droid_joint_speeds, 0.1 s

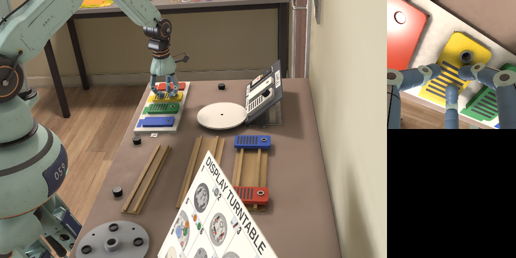R joints -55 54 85 -6 38 150, 315 483 35, 0 3 -100, -1 -100 -3, 25, tips 0 -24 143, 16 10 142, -16 10 142. Torso joints 309. Base. Camera 658 -982 803, -15 84 -53, 99 12 -10

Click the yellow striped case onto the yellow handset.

[-0.02, -0.15, 0.05, 0.01, 0.10, 0.01, 0.56, 0.000, -0.042, 0.004, 0.048, 0.026, 0.004, -0.046, 0.028, 0.005, 0.001, 0.000, 0.000, 0.00]
